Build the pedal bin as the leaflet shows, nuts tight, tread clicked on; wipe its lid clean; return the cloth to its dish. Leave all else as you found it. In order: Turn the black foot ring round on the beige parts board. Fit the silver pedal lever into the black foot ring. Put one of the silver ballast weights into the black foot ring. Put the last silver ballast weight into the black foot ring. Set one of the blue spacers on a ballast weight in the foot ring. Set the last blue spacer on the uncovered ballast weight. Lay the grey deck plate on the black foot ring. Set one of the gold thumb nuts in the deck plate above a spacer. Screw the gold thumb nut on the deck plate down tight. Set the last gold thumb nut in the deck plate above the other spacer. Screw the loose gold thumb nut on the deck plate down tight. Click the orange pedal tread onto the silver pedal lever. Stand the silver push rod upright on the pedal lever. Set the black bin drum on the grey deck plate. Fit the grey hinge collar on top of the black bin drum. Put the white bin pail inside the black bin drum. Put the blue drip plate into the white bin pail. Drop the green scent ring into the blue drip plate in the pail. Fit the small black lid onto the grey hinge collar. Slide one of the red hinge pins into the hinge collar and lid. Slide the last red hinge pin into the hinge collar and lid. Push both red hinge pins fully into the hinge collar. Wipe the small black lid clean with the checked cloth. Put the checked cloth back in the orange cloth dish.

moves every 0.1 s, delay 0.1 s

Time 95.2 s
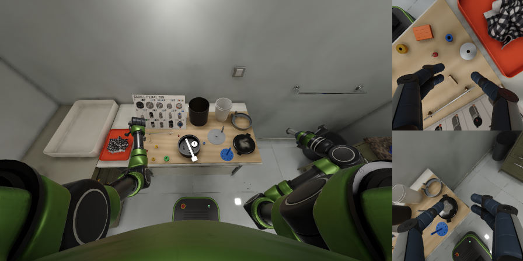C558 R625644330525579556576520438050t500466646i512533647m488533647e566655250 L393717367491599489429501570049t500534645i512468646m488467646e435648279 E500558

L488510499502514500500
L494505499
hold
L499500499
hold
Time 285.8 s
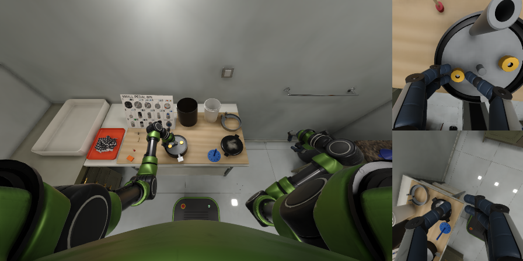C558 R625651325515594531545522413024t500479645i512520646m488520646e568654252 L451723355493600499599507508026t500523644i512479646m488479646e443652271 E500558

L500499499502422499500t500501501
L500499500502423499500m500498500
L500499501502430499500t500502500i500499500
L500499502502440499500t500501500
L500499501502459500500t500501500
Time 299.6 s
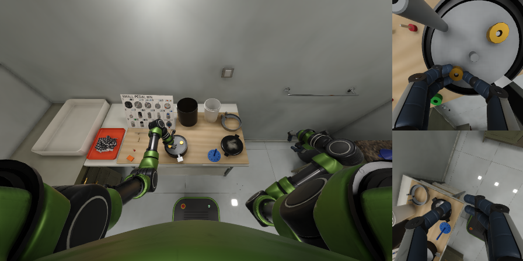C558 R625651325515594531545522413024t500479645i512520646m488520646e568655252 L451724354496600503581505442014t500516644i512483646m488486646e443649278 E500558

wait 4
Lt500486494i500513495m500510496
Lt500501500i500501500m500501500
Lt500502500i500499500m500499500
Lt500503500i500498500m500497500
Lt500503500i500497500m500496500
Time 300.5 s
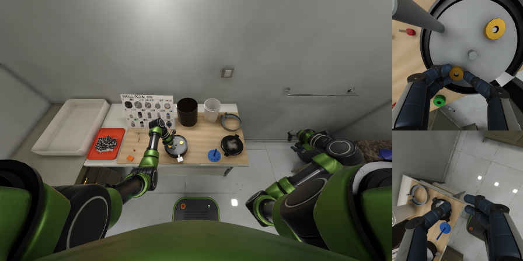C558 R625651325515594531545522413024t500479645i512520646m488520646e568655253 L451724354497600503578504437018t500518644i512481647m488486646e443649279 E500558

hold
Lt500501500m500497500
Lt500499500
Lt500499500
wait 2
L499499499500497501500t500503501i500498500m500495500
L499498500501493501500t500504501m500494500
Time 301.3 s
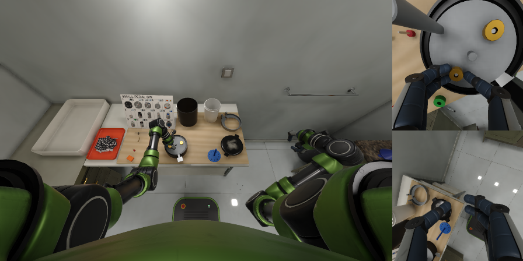C558 R625651325515594531545522413024t500479645i512520646m488520646e568654252 L451724354497600503577504437023t500520644i512478647m488481646e443649279 E500558

L500498500501483501500t500505501m500494500
L500499499500473501500i500499500m500498501
L500500499500462500500
L499499500500454500500
L499500500501449500500
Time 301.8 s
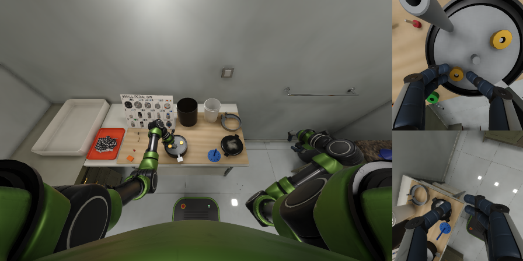C558 R625651324515594531545522413024t500479645i512520646m488520646e568654252 L451724355495600502590506457032t500525645i512476647m488475647e443650276 E500558

L500500500501451500500
L501500499501464499500
L501500499501479499500
hold
hold
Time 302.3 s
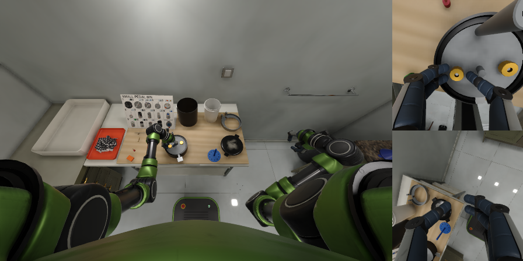C558 R625651325515594531545522413024t500479645i512520646m488520646e568655253 L451724355494600500599506512031t500524645i512476647m488476647e443653268 E500558

Lt500502501
L499500501500500500500
Lt500503501
Lt500503501
Lt500498501i500505500m500505500
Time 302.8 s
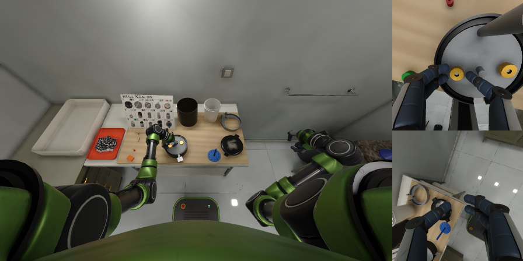C558 R625651325515594531545522413024t500479645i512520646m488520646e568654253 L451724355495600500599505515031t500524645i512476647m488476647e443653267 E500558

L500500501t500496501m500506500
L500500502t500495500i500505500
Lt500494500i500506500m500506500
Lt500494500i500505500m500503500
Lt500495500i500506500m500501500
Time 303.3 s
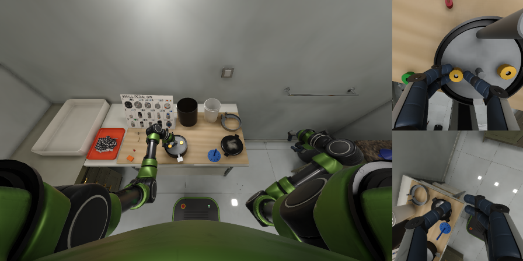C558 R625651325515594531545522413024t500479645i512520646m488520646e568654252 L451724355495600500599505515020t500518646i512482647m488481647e443653268 E500558

Lt500498499i500501499m500503499
Lt500488494i500510496m500512495
Lt500477488i500518492m500521491
Lt500478489m500520492
hold
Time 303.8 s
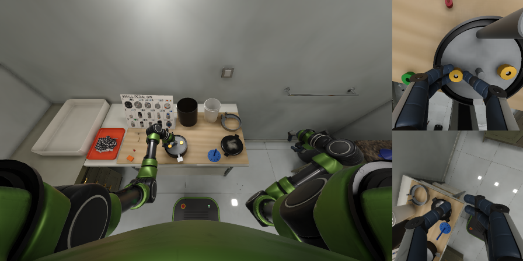C558 R625651325515594531545522413024t500479645i512520646m488520646e568654252 L451724355495600499599505515015t500516645i512485646m488482646e443653268 E500558

Lt500477489i500519492m500521492
Lt500474486i500521490m500523490
Lt500472484i500523489m500526489
hold
Lm500525489
hold
L499499499500503500500
L499498498499507500500
L499498498499513499500
L499498498500517499500
L499498498500519499500
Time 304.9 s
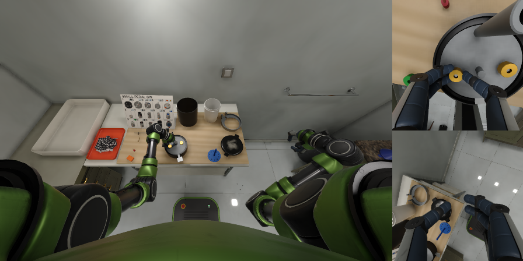C558 R625651325515594531545522413024t500479645i512520646m488520646e568654252 L451724355495600499600505507014t500515644i512485646m488483646e443652269 E500558

L499498498500521500500
L499498498500519500500
L499498498500516500500
L499498498500512500500
L499498499500510500500
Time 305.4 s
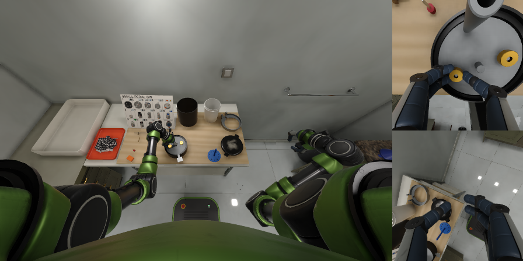C558 R625651324515594531545522413024t500479645i512520646m488520646e568654252 L451724355495600501599505484015t500516644i512485646m488483646e443651272 E500558

L499499498500509500500
L500499498500508500500
L500498498500508500500
L499499499500498500500
hold
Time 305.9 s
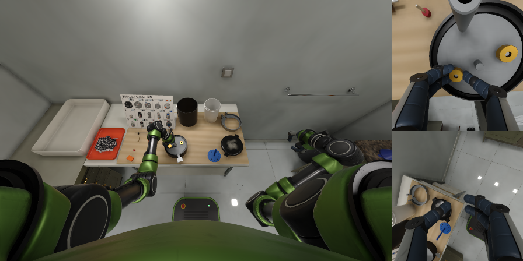C558 R625651324515594531545522413024t500479645i512520646m488520646e568654252 L451724355494600501597506475015t500516644i512485646m488483646e443651273 E500558

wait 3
Lt500485494i500512496m500513496
Lt500501500i500501500m500501500
Lt500502500i500499500m500499500
Lt500502500i500497500m500497500
Lt500502500i500497500m500496500
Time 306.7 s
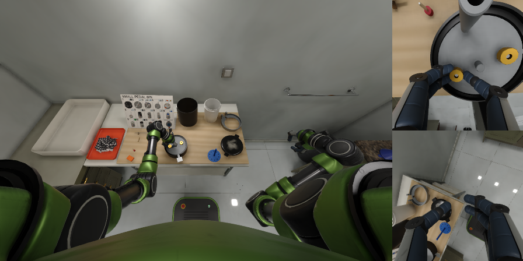C558 R625651325515594531545522413024t500479645i512520646m488520646e568655252 L451724355494600501598506480018t500518645i512484647m488482647e443651273 E500558

Lt500504500i500494500m500496500
Lt500505500m500496500
Lm500498500
hold
Lt500501501
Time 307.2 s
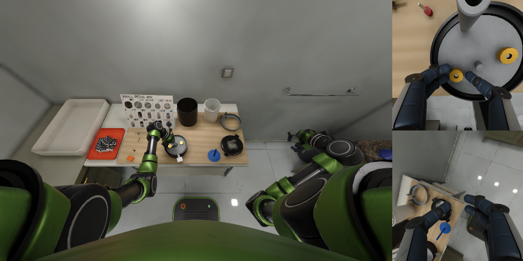C558 R625651325515594531545522413024t500479645i512520646m488520646e568654252 L451724355494600501598506479029t500523645i512477647m488477647e443651273 E500558

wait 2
L500495499
L500489499
L500480499
L500473499
L499465499
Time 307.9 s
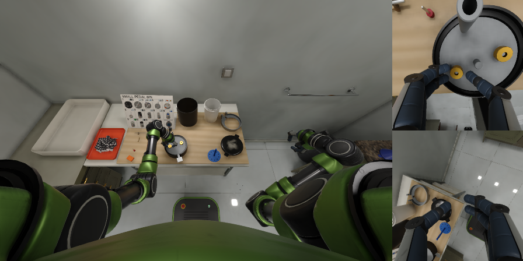C558 R625651325515594531545522413024t500479645i512520646m488520646e568654252 L451720355495600501598506479030t500524646i512477647m488477647e443651272 E500558

L499460499
L499460499
L499463499
L500470499501500500500
L500477499
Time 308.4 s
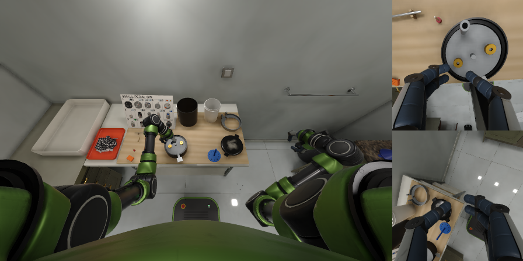C558 R625651325515594531545522413024t500479645i512520646m488520646e568654252 L451706355495600501598506479030t500524646i512477647m488477647e443651271 E500558

hold
L499493498
hold
hold
hold
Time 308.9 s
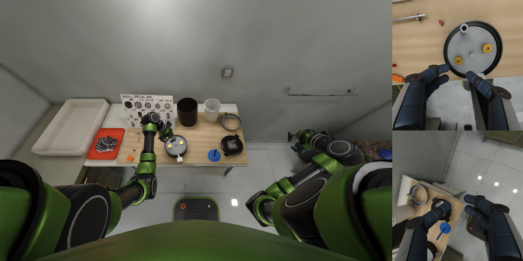C558 R625651325515594531545522413024t500479645i512520646m488520646e568654252 L451702355494600502598506479030t500524646i512477647m488477647e443652271 E500558

B501499500
B504492500
B511478500
B517464500
B522456499
B522455499
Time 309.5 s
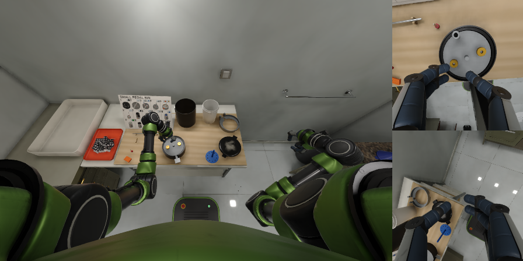C558 R626650325516594532545522413024t500479645i512520646m488520646e572655254 L453702356495600502598505479030t500524646i512477647m488477647e447652273 E500558

B520460499
B513472500
B506489500
hold
hold
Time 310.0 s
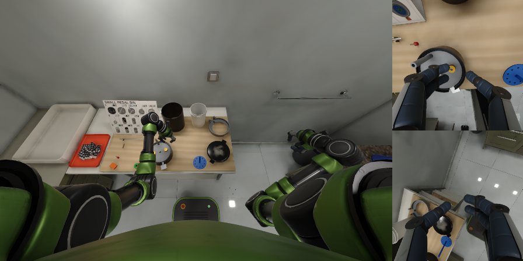C559 R622652323514594531545522413024t500479645i512520646m488520646e563654250 L448701353493600502598507479030t500524646i512477647m488477647e438651268 E500558

hold
hold
hold
hold
hold
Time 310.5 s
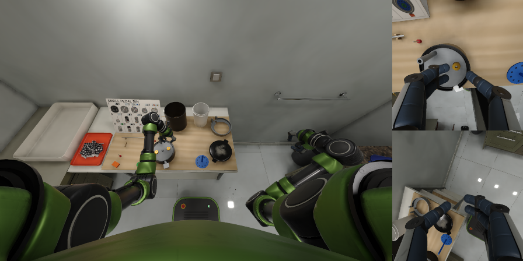C558 R625651325515594531545522413024t500479645i512520646m488520646e569654253 L451702355495600502598506479030t500524646i512477647m488477647e444651272 E500558

hold
L496499497
hold
hold
hold
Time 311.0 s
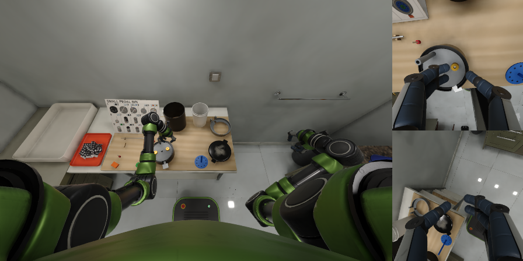C558 R625651325515594532545522413024t500479645i512520646m488520646e568655253 L451701355495600502598506479030t500524646i512477647m488477647e443652271 E500558

hold
L496495497503503500500t500508500i500492500m500493500
L489490495507507500500t500516500i500485500m500485500
L478484491515511502500
L470481488522515504500
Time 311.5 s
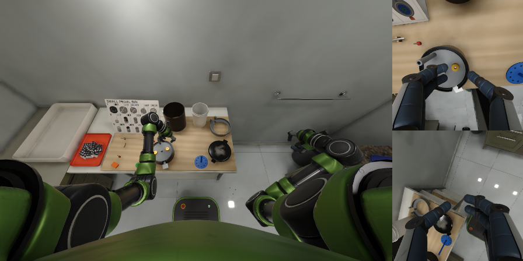C558 R624651324515594531545522413024t500479645i512520646m488520646e568654252 L450701354494600505597506477042t500530646i512471647m488471647e442652270 E500558

L462482486526521509500
L457486484527527514500i500498500
L453491484525533521500
L452496484521538525500
L457498486514537526500
